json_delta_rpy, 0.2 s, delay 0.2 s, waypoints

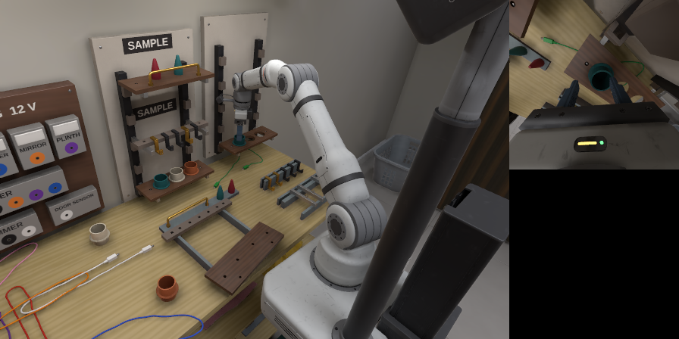R 722 -193 178, 2 0 -100, 76 -65 2, 58. Base. Camera -169 586 793, 59 -59 -55, -67 -74 8

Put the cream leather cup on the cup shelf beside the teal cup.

{"arm": {"position": {"x": -64.5, "y": 74.1, "z": -4.3}, "rotation": {"roll": 0.0, "pitch": 0.0, "yaw": 0.6}, "grip": 0.59}, "base": {"forward": -0.1, "left": 0.0, "turn_left": 0.0}}
